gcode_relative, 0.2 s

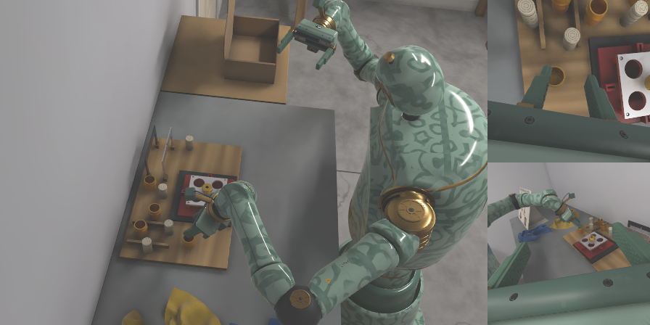R 371 -235 326, 39 91 -12, 92 -39 -1, 110. L 573 202 86, 53 -13 -84, -23 -97 0, 45. Camera 392 960 1234, 6 -65 -75, -99 -15 6

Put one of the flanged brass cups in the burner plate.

T2 G91 G1 X7.9 Y11.8 Z-0.1 A-0.1 B0.1 C2.0 S45.5
